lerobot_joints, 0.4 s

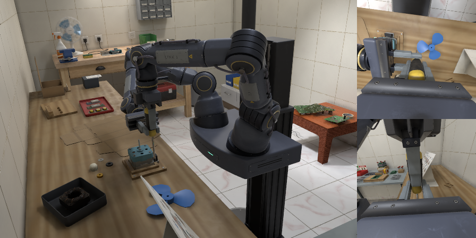R joints 25 61 51 108 54 30 44, 429 112 226, -2 100 -5, 100 2 1, 27. L joints 19 33 62 95 -44 86 -126, 430 111 251, 0 0 -100, -3 100 0, 29. Torso joints 501. Base. Camera 698 995 640, -36 -85 -38, -91 40 -5
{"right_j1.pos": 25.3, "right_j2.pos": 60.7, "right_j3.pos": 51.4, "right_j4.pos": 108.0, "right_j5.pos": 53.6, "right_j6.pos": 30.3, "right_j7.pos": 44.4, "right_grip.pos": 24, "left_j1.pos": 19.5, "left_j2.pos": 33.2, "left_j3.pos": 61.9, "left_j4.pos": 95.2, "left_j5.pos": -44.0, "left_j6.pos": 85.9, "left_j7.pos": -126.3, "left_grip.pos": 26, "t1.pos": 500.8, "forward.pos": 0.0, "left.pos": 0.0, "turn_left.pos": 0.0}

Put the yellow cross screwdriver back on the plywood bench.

{"right_j1.pos": 24.9, "right_j2.pos": 60.4, "right_j3.pos": 51.0, "right_j4.pos": 107.6, "right_j5.pos": 53.3, "right_j6.pos": 30.8, "right_j7.pos": 45.1, "right_grip.pos": 0, "left_j1.pos": 19.6, "left_j2.pos": 33.3, "left_j3.pos": 61.9, "left_j4.pos": 95.3, "left_j5.pos": -43.8, "left_j6.pos": 85.9, "left_j7.pos": -126.2, "left_grip.pos": 49, "t1.pos": 500.8, "forward.pos": 0.0, "left.pos": 0.0, "turn_left.pos": 0.0}
